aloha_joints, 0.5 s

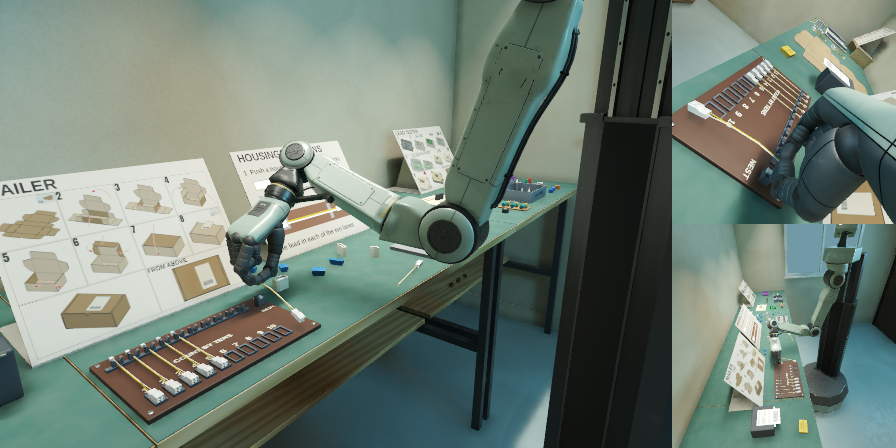R joints 37 11 102 45 -103 -70, 520 -148 831, 8 8 -99, 67 73 12, 0, tips 23 49 128, 25 64 130, 8 54 76, -13 51 67. Torso joints 624. Base. Camera 427 632 1157, -7 -96 -26, -100 8 -2
[0.652, 0.194, 1.779, 0.782, -1.796, -1.230, 0.00, 0.023, 0.049, 0.128, 0.025, 0.064, 0.130, 0.008, 0.054, 0.076, -0.013, 0.051, 0.067, 0.624, 0.000, 0.000, 0.000]

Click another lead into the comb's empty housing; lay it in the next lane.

[0.654, 0.185, 1.689, 0.834, -1.829, -1.357, 0.00, 0.024, 0.059, 0.123, 0.027, 0.054, 0.124, 0.008, 0.055, 0.076, -0.013, 0.051, 0.068, 0.624, 0.000, 0.000, 0.000]
